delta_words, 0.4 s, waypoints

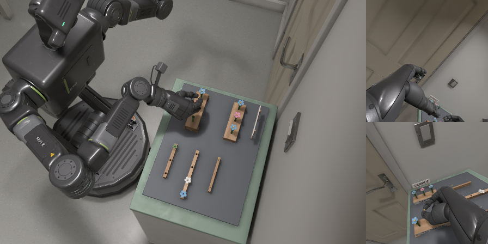R 59 1116 576, 56 63 54, 67 4 -74, 0, tips 15 37 124, 16 55 125, 6 44 71, -10 41 63, -22 40 57. L 30 949 911, 20 9 -97, -96 21 -18, 96, tips 15 12 123, 21 -106 124, 4 -106 125, -13 -107 122, -28 -104 102. Base. Camera 1240, 1 92 40, 100 -1 0

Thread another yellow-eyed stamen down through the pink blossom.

R down 20t500501500i500499500m500500500r500500501l500500500 L right 0 B500500500
